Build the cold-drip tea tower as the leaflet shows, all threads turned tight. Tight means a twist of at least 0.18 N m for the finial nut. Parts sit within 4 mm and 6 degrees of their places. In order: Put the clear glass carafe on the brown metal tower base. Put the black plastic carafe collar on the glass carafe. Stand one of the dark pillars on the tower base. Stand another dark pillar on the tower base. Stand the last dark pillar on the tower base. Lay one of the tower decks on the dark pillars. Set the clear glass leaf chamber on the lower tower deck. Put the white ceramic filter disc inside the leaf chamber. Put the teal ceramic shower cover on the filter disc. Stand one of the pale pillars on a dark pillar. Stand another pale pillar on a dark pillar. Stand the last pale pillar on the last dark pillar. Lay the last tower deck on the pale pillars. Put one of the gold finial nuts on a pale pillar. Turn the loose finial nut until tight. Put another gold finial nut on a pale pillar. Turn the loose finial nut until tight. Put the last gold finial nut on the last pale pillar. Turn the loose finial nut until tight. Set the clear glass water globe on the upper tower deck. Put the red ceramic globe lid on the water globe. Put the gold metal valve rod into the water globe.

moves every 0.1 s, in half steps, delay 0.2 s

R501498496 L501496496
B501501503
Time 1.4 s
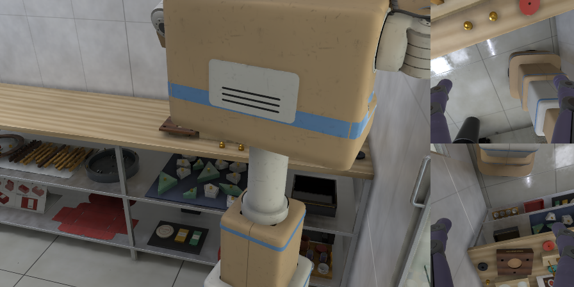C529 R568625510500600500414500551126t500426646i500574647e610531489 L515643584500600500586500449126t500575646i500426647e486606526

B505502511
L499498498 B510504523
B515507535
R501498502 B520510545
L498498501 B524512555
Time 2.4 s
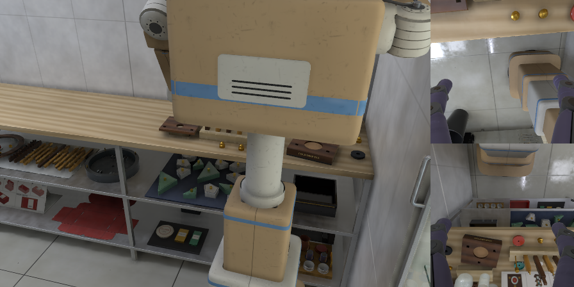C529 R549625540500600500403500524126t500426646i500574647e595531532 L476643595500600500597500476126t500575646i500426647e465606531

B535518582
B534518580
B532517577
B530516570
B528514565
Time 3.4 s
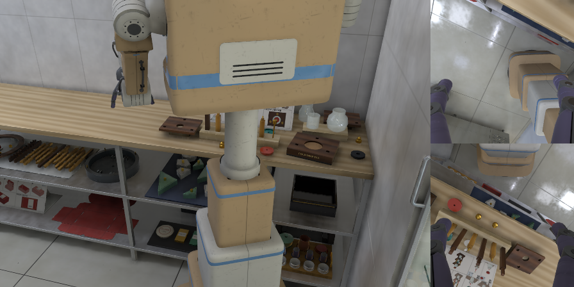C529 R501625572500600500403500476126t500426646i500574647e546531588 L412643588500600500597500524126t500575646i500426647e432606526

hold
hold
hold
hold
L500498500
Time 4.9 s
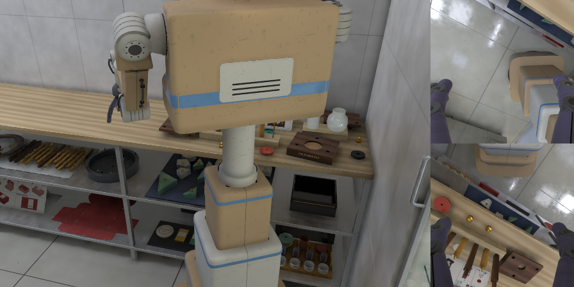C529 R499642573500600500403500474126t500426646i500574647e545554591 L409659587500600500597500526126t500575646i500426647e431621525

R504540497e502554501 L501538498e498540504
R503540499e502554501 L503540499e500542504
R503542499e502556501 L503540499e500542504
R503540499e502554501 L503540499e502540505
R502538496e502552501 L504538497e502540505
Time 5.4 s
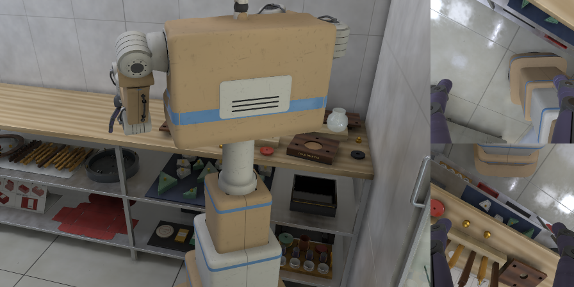C529 R499653573500600500403500474126t500426646i500574647e545568592 L409670587500600500597500526126t500575646i500426647e431632525

R504538497e502548501 L502538496e504542505
R504538497e502546501 L502536496e502542505
R503528499e501536503 L503528499e501540507
R503516499e500522500 L503516499e499526506
hold
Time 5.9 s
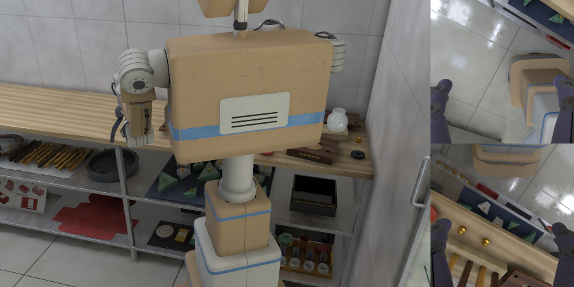C529 R499663573500600500403500474126t500426646i500574647e545581592 L409681587500600500597500526126t500575646i500426647e432643526

hold
hold
hold
hold
R523500516504482500500t500510500i500490500e518482509
R549502536510462498500t500512500i500488500e532456512
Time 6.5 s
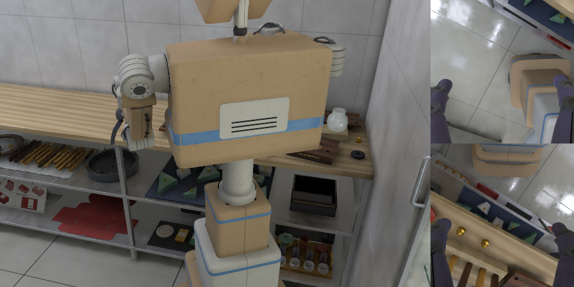C529 R499664573500600500403500474126t500426646i500574647e545581592 L409681587500600500597500526126t500575646i500426647e432645526

R569504553513448497500t500511500i500489500e548440516
R580504563515440497500t500508499i500490499e559444517
R585504566516434495500t500506500i500489500e570464518
R584504568516434495500t500506500i500489500e579480518
R584504568517434493500t500506500i500488500
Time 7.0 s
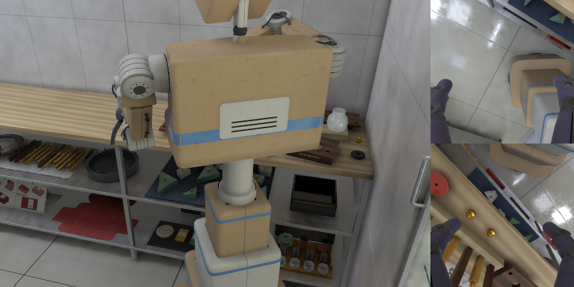C529 R514665586500599510421507439101t500440646i500558647e558569596 L409681587500600500597500526126t500575646i500426647e432645526

R585504566518434491500t500507500i500490500
R587506567519434489500t500507500i500496500e597506509
R585506566519436489500t500508500i500496500e602512503
R585506566518436487500t500505500i500499500
R583504567520436483500t500505500i500485498
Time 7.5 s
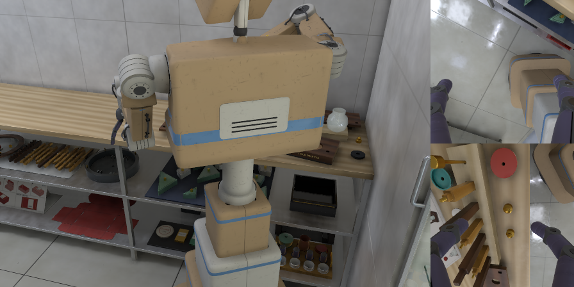C529 R536667604497597525470523407078t500450646i500545647e583569599 L410681587500600500597500526126t500575646i500426647e432645526

R582504569521436481500t500501500i500499500
R583504567522436480500t500502500e601530473
R583506567522438480500e607540462
R585506566523438478500e601542457
R585506566524438474500t500501500e587534452
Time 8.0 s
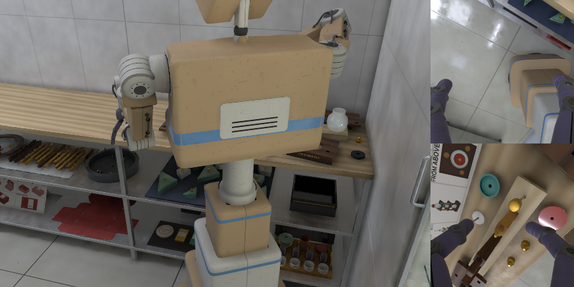C529 R557669623493592538528538412069t500455646i500541647e610574592 L410681587500600500597500526126t500575646i500426647e432645526

R581504566524440474500e573528450
R582504569525440472500e563526451
R583504567524440470500e550524456
R582504569525442468500e539524464
R578504567526444466500e525524472
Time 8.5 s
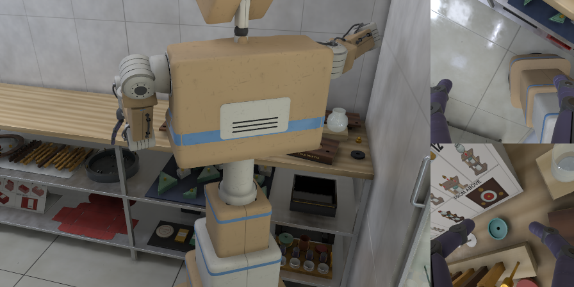C529 R580671641489585551576540449070t500456646i500543647e629581580 L410681587500600500597500526126t500575646i500426647e432645526

R580504568527444464500
R578504567527446464500
R576504563526448466500
R570502560524450470500
R551500546519460476500
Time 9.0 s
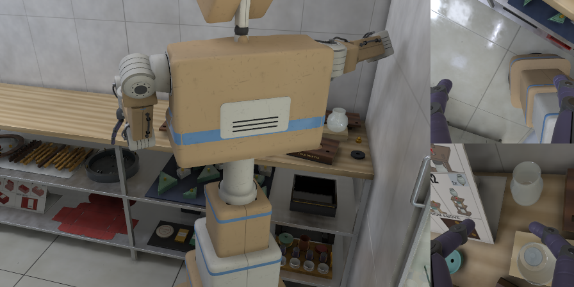C529 R602673660486576563598518500070t500456646i500543647e633586575 L410681587500600500597500526126t500575646i500426647e432644526

R534498531514472482500
R513498514509486491500
hold
R496496498
hold
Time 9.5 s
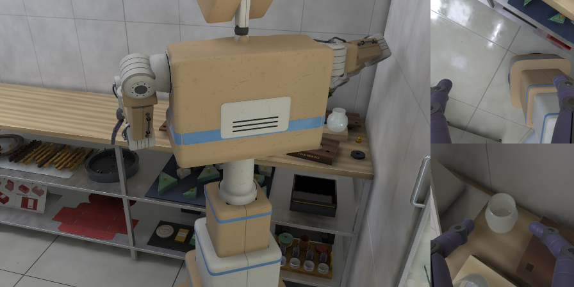C529 R612674669481571568596500527070t500456646i500543647e632589577 L410681587500600500597500526126t500575646i500426647e432644526

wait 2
R497494496
R496494495
hold
R497494496
hold
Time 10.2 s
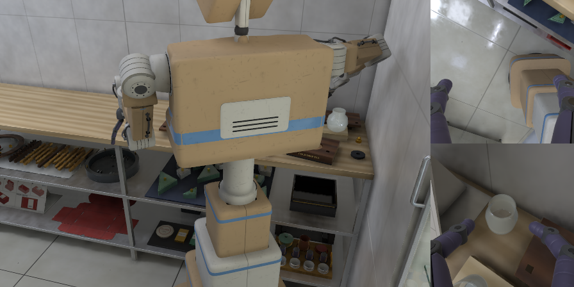C529 R612673669481570568596500527070t500456646i500543647e632588577 L410681587500600500597500526126t500575646i500426647e432644526

hold
R495514515i500499500
R489532535498500499500t500510499i500485498
R486542545t500505500i500496500
R487542543t500514498i500481497
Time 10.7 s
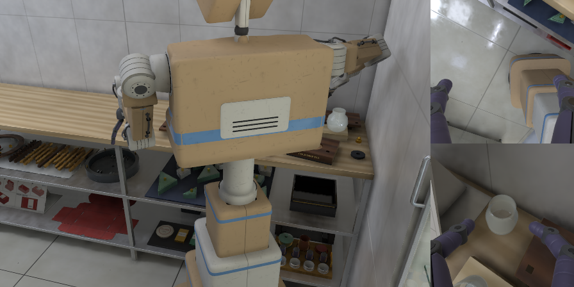C529 R611675672481571568596500527069t500457646i500542647e627591580 L410681587500600500597500526126t500575646i500426647e432644526

R489536535t500498500i500504500
R491528527t500497500
R494512512i500510501
Ri500505501
hold
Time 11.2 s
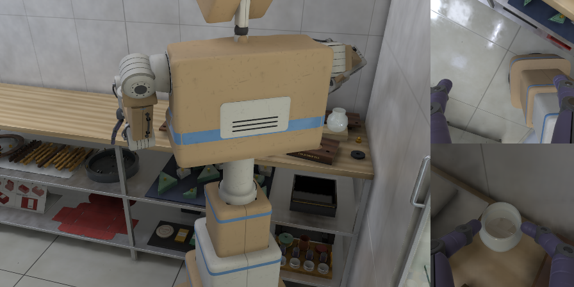C529 R609686682481571567596501527057t500462646i500536646e614603587 L410681587500600500597500526126t500575646i500426647e432645526

R500496496
Ri500499500
hold
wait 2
R498494495
hold
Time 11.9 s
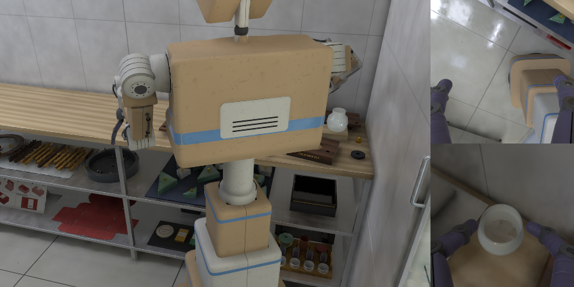C529 R609686682481571568596500527061t500461646i500539647e613604587 L410681587500600500597500526126t500575646i500426647e432645526

R498494495
hold
hold
R498494499
R497492501503502499500
R496494500
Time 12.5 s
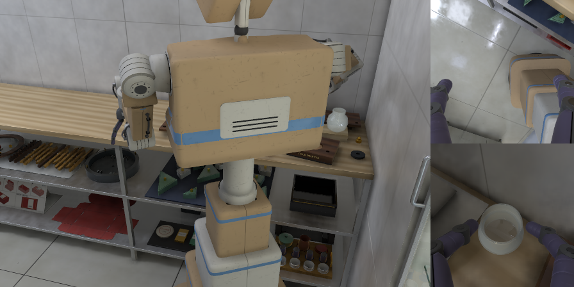C529 R609686682481571568596500527061t500461646i500539647e614603587 L410681587500600500597500526126t500575646i500426647e432645526

hold
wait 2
Rt500505500i500495500
hold
Ri500495500
Rt500505500i500495500
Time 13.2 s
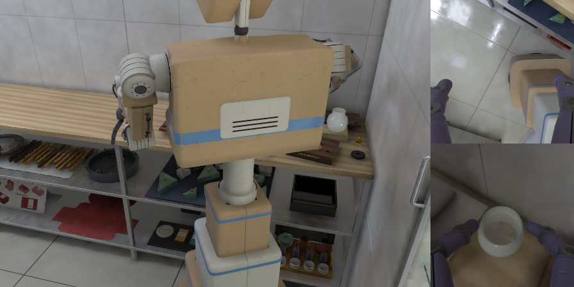C529 R608686683482570569597500526054t500464646i500536647e614603587 L410681587500600500597500526126t500575646i500426647e432645526

Rt500505500i500495500
Rt500499500i500495500
Rt500502500i500495499
Rt500510498i500485496
Rt500518496i500477493
Rt500519495i500475492
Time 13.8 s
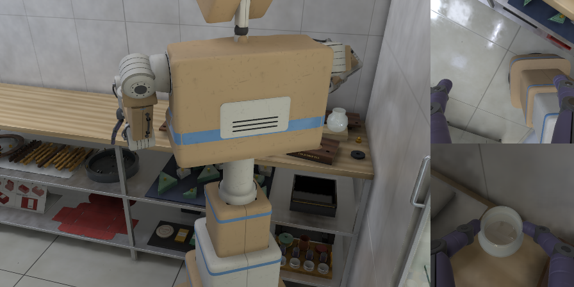C529 R609686683482570569597500526047t500467646i500531646e614603587 L410681587500600500597500526126t500575646i500426647e432645526

R498482495t500520495i500474492
R497458492i500473492
R497438480
R492432462t500518495
R489434443
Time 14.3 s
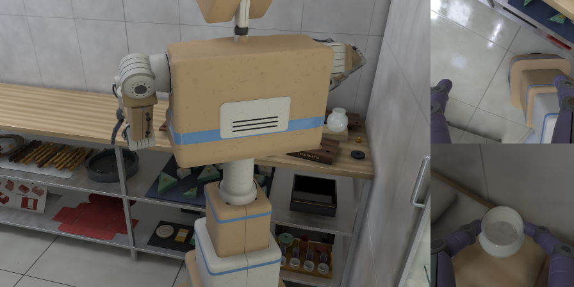C529 R608679681482570569597499526044t500469646i500531646e619596586 L410681587500600500597500526126t500575646i500426647e432645526

R485432432
R486440435
R488454449499498502500
R491472469
R496484487
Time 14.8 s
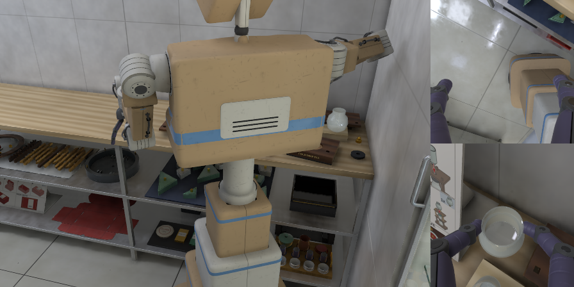C529 R606665667482570569597499526044t500469646i500531646e634584574 L410681587500600500597500526126t500575646i500426647e432644526

hold
hold
hold
hold
hold
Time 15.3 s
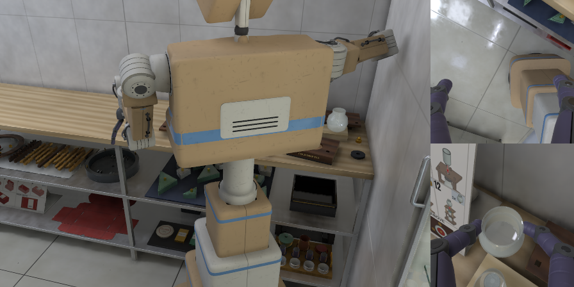C529 R605663665481570569596500526044t500469646i500531646e636583572 L410681587500600500597500526126t500575646i500426647e432644526

R499496497
hold
R499496497
R499496497
hold
L499496497
R499486497e498496504 L499488497e495490502
R499470497e501488498 L499472497e489476499
R499454497e503482495 L497458496e487460500
R497444496e504476493 L497446496e486452502
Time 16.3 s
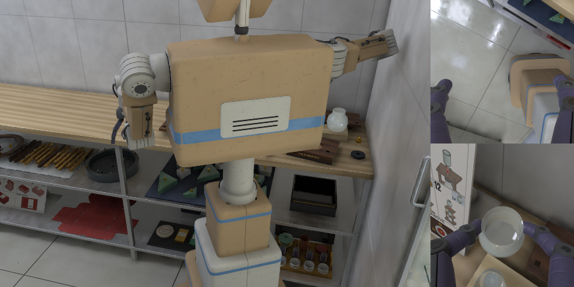C529 R605661666481570569596500526044t500469646i500531646e636582572 L410679587500600500597500526126t500575646i500426647e431643526

R497444496e502472496 L499446497e492452503
R499446497e501468498 L499448497e494452504
R499452497e497466501 L499454497e493452501
R499454497e496462503 L499456497e491452500
R497462496e495462506 L499466497e496456500
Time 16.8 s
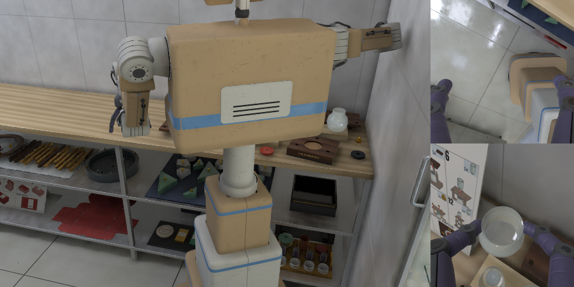C529 R605648666481570569596500526044t500469646i500531646e637574570 L410666587500600500597500526126t500575646i500426647e428630525

R497478496e494474508 L497480496e500470500
Re495490506 Le500486500
hold
hold
hold
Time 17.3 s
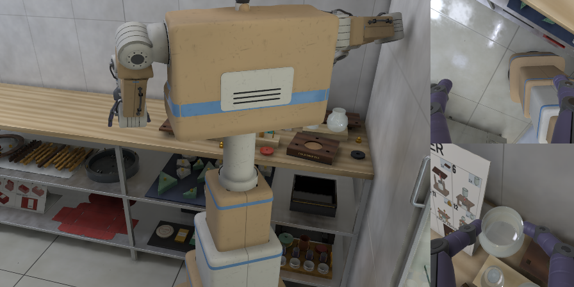C529 R605644666481570568596500526044t500469646i500531646e637569570 L410661587500600500597500526126t500575646i500426647e428624525

hold
B502503495
B505509484
B510517469
B515524455
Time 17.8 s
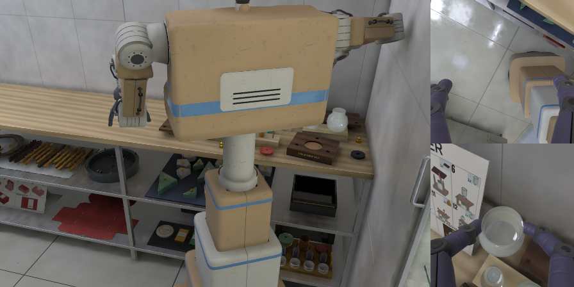C529 R607644664482570569597500524044t500469646i500531646e636569568 L410661589500600500597500524126t500575646i500426647e427624527

B520531442
B523535434
B526538428
B527540425
B527540425
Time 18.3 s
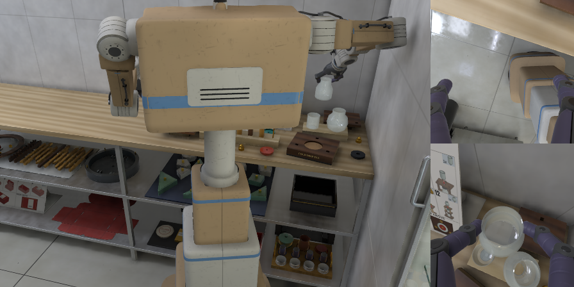C529 R620643648497570571600500504044t500469646i500531646e629569548 L412661616500600500600500503126t500575646i500426647e415624551

B524537430
B521533437
B519529445
B515522458
B509514474
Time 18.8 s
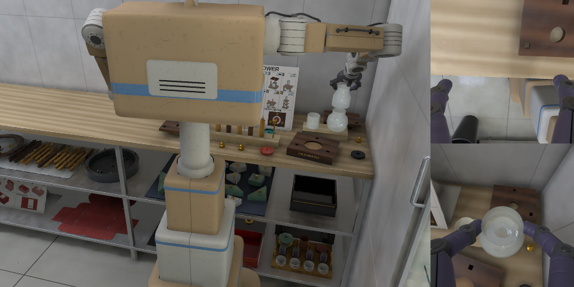C529 R632644625515570569598500479044t500469646i500531646e616569526 L421661645500600500598500479126t500575646i500426647e409624582

hold
hold
hold
hold
hold
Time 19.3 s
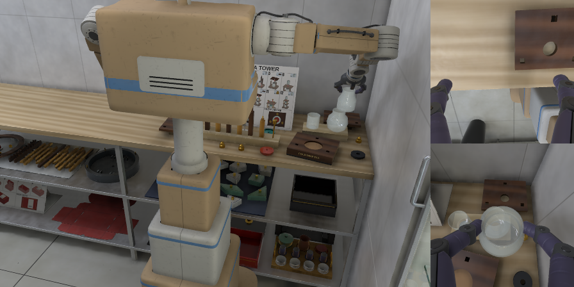C529 R633644621518570569597500475044t500469646i500531646e613569522 L424661650500600500597500474126t500575646i500426647e409624587

hold
hold
hold
hold
R475510487500508500500
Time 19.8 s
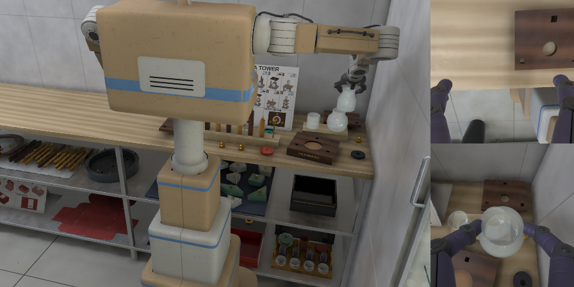C529 R633644621518570569597500475044t500469646i500531646e613569522 L424661650500600500597500474126t500575646i500426647e409624587

R453526474500518500500
R432540463500528500500
R422548458502532500500
R416554456502534500500
R418554456500534500500
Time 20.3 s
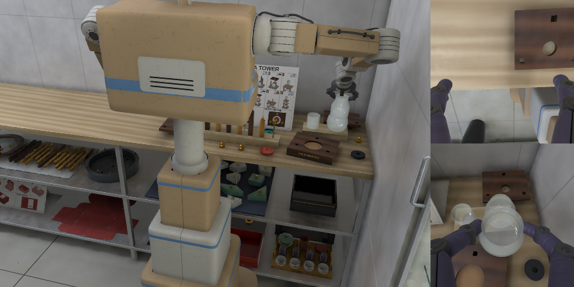C529 R621652614530570565591500458044t500469646i500531646e613572521 L424661650500600500597500474126t500575646i500426647e409624587

R418552458500534500500
R422550458500532500500
R434550465500526500500
R451548472500520500500
R469544482500512500500
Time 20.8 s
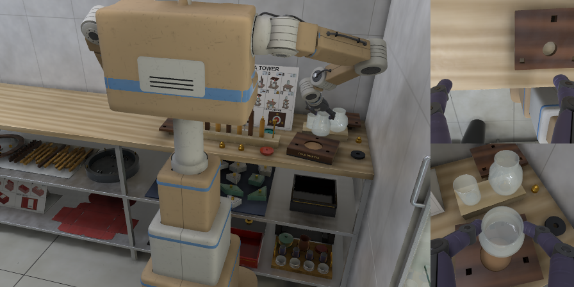C529 R602666604546570554575501434044t500469646i500531646e608583531 L424661650500600500597500474126t500575646i500426647e409624588

R488534491500506500500
R496520496
R498506498
hold
hold
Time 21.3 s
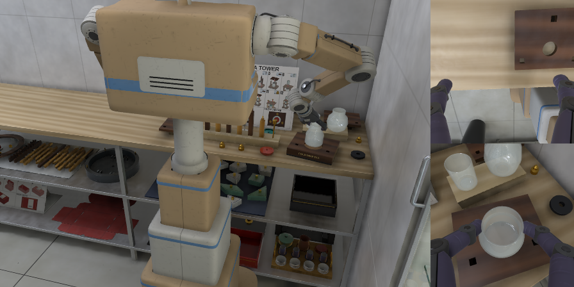C529 R598674602549570551571501430044t500469646i500531646e605588536 L424661650500600500597500474126t500575646i500426647e409624587

hold
R498502498
R498506498498500498500
R498508498
R498508498
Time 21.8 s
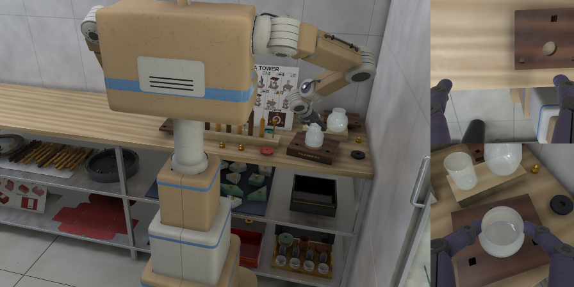C529 R598676602550571551571500430044t500469646i500531646e605589536 L424661650500600500597500474126t500575646i500426647e409624587

R498508498
R500508498
R500508498
R498508498
R496506498
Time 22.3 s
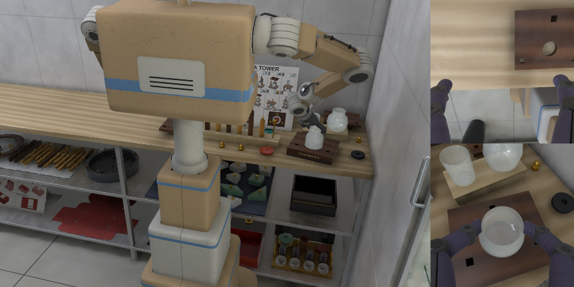C529 R598679602550571550571500430044t500469646i500531646e604590538 L424661650500600500597500474126t500575646i500426647e409624587

R498496498
hold
hold
hold
hold
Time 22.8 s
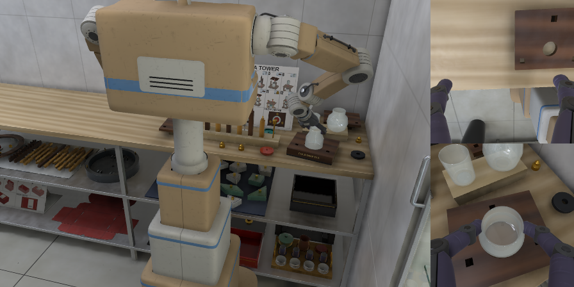C529 R598679602550571550571500430044t500469646i500531646e604590538 L424661650500600500597500474126t500575646i500426647e409624588

hold
R498498496t500514496i500479495
Rt500505499i500493499
Rt500499500i500501500
Rt500497500i500503500
Rt500495500i500505500
Rt500484500i500515500
Rt500486500i500513500
Rt500491500
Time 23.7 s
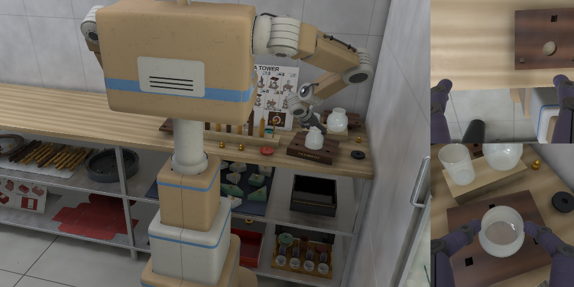C529 R598679602550571550571500430058t500462646i500537647e604590538 L424661650500600500597500474126t500575646i500426647e409624587

Ri500503500
hold
hold
R498496498
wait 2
R496494496
R485480487
R475462473
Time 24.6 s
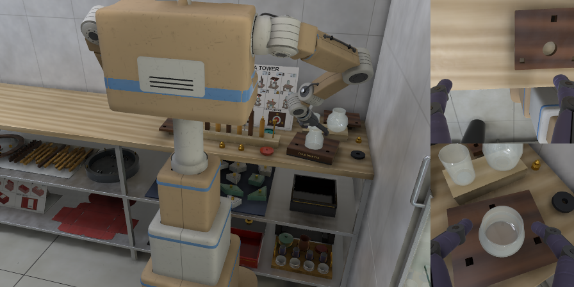C529 R598679601550571550571500430076t500453646i500546647e604590538 L424661650500600500597500474126t500575646i500426647e409624587

R474450463500502500500
R484450459
R522464465500506500500
R565486473498512500500
R595500475498516502500
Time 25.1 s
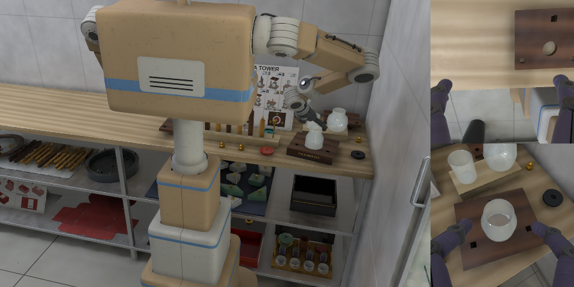C529 R595668593550571549570500428076t500453646i500546647e607587530 L424661650500600500597500474126t500575646i500426647e409624587

R605510473498516504500
R603528475498516502500
R595548477498518502500
R579566482498518502500
R559572487498516502500
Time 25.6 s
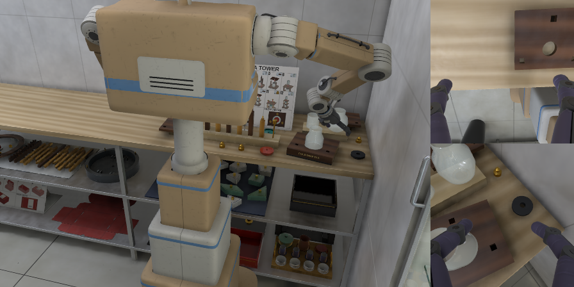C529 R622675587555573540558500419076t500453646i500546647e610583522 L424661650500600500597500474126t500575646i500426647e409624588

R541560488498512502500
R524540491
R510520496500504500500
hold
R498496498
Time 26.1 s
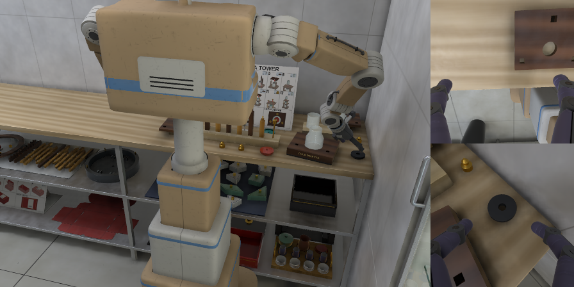C529 R632689585558574534551500414076t500453646i500546647e607590526 L424661650500600500597500474126t500575646i500426647e409624587

hold
R502498500t500504500i500497500
R514516509t500505500i500493500
R527534519500498500500t500503500i500497500
R535544524t500506499i500491499
R535544522t500499500i500501500
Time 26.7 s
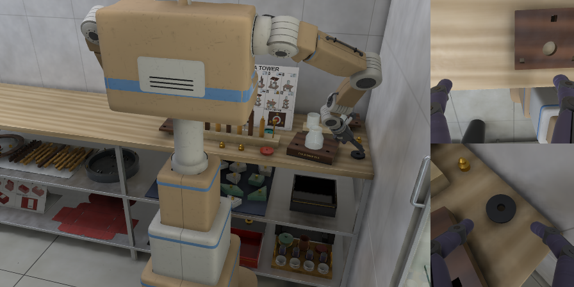C529 R635692586558574534550500414069t500457646i500542647e605593529 L424661650500600500597500474126t500575646i500426647e409624588

R531538518t500499500
R523528513
R510514505
hold
hold
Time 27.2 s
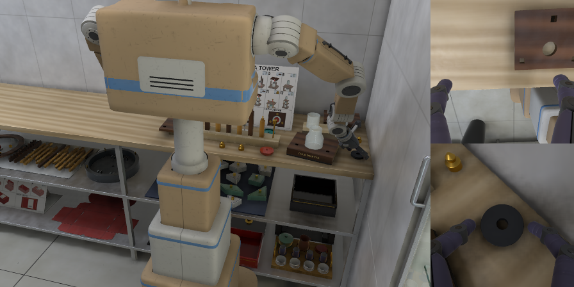C529 R643702592557575534551500414068t500457646i500542647e598601536 L424661650500600500597500474126t500575646i500426647e409624587

hold
Rt500505500i500495500
hold
Rt500505500
Rt500505500i500495500
Rt500505500i500495500
